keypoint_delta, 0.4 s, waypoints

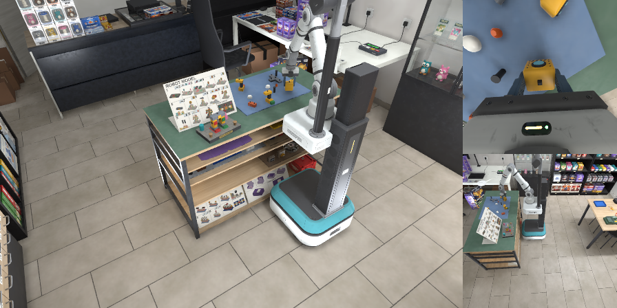R 368 1052 1959, 0 100 0, 100 0 -6, 55. Base. Camera 1120, -3 65 76, 100 4 0

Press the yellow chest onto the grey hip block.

R451439457514501476488500526 B500500500
